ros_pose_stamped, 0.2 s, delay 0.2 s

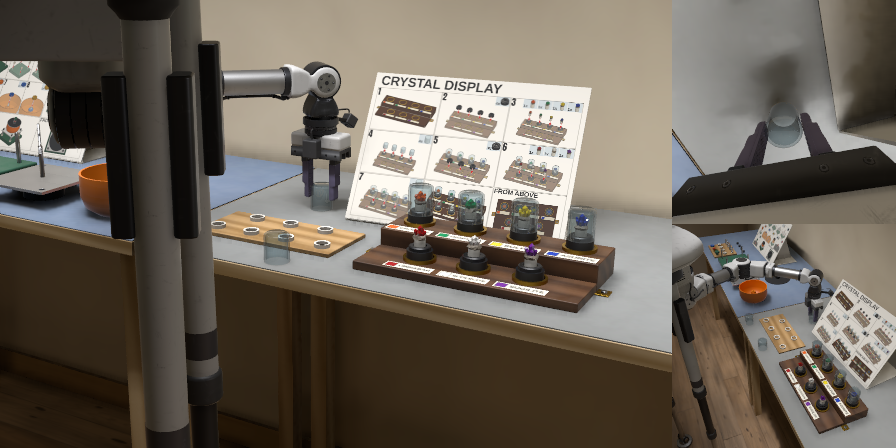R 757 -326 835, 0 -1 -100, -51 -86 0, 46. Base. Camera -1148 -323 1355, 96 -2 -29, -2 -100 0
pose: {position: {x: 0.7575, y: -0.3259, z: 0.8349}, orientation: {x: 0.964, y: -0.265, z: 0.003, w: 0.003}}
gripper: {position: 0.0457}
base: {forward: 0.0000, left: 0.0000, turn_left: 0.000}

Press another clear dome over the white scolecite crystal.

pose: {position: {x: 0.7574, y: -0.3259, z: 0.8449}, orientation: {x: 0.964, y: -0.265, z: 0.003, w: 0.002}}
gripper: {position: 0.0360}
base: {forward: 0.0001, left: 0.0000, turn_left: 0.000}
